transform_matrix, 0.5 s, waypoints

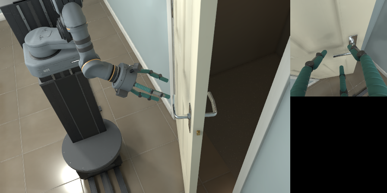R 486 390 328, 28 77 -57, 91 -3 41, 84. Camera 1161 138 1128, -64 17 -75, 36 93 -10
matrix: -0.297 0.914 0.277 0.486 0.634 -0.028 0.773 0.390 0.714 0.405 -0.571 0.328; gripper: 0.084

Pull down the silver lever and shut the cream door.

matrix: -0.308 0.912 0.271 0.503 0.634 -0.016 0.773 0.435 0.710 0.410 -0.573 0.265; gripper: 0.019
